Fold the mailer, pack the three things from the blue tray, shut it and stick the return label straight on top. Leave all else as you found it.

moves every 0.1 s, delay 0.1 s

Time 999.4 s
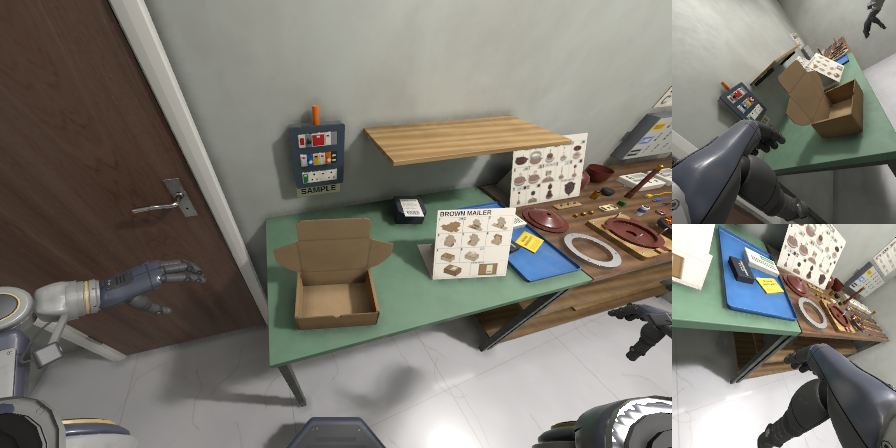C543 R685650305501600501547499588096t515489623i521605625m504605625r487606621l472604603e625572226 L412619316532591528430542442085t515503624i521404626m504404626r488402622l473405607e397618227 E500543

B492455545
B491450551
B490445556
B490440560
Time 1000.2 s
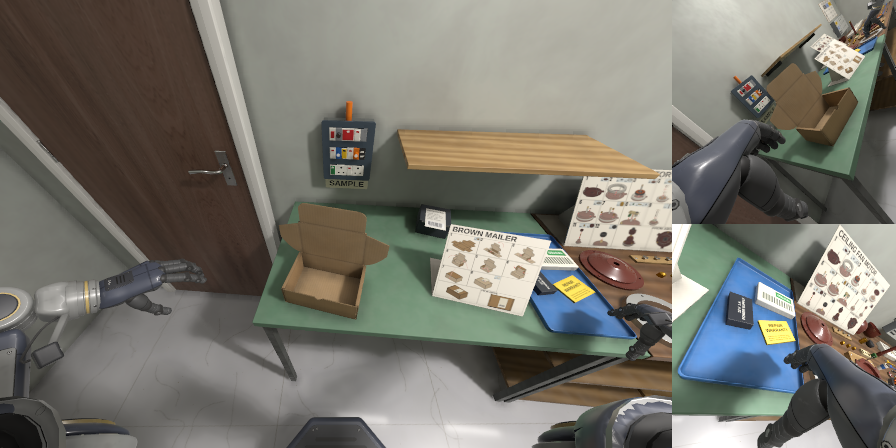C543 R685651305500600501547499588096t515489623i521605625m504605625r487606621l472604603e622572225 L412619316532591528430542442085t515503624i521404626m504404626r488402622l473405607e394618229 E500543

B489435566
B489436564
B490439561
B491443556
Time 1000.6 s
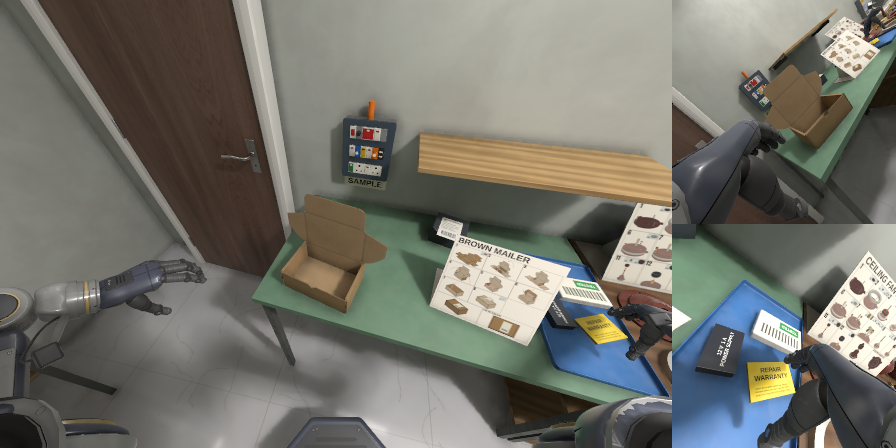C543 R685651305500600501547499588096t515489623i521605625m504605625r487606621l472604603e622572226 L412619316532591528430542442085t515503624i521404626m504404626r488402622l473405607e394618229 E500543

B491448552
B491454546
B493461540
B494468533
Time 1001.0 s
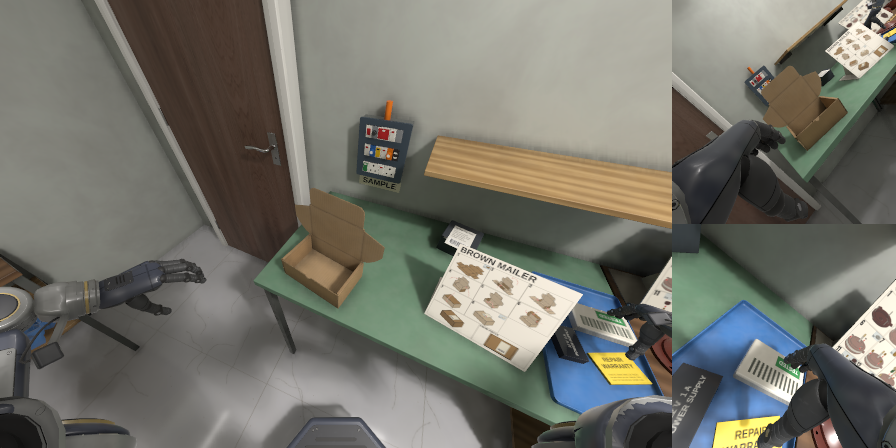C543 R684651305500600501547499588096t515489623i521605625m504605625r487606621l472604603e622572226 L411619316532591528430542442085t515503624i521404626m504404626r488402622l473405607e395618228 E500543

B495475525
B496483517
B498491509
hold
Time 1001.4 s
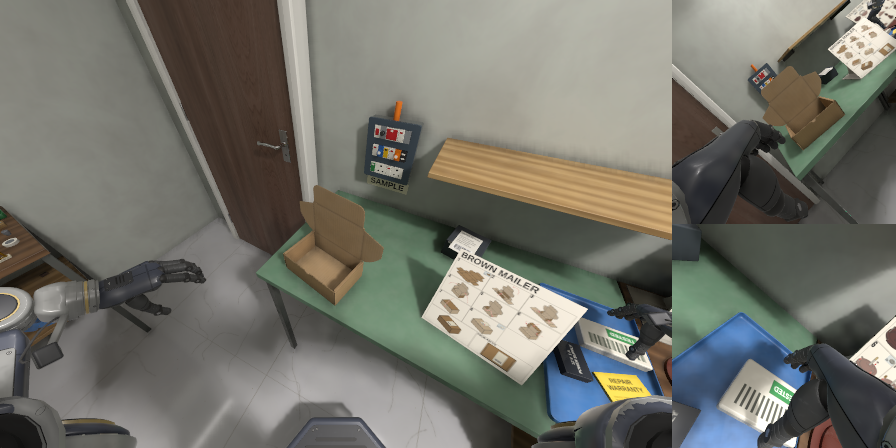C543 R684651305500600501547499588096t515489623i521605625m504605625r487606621l472604603e624571227 L411619316532591528430542442085t515503624i521404626m504404626r488402622l473405607e396618226 E500543

R498498499
hold
hold
hold
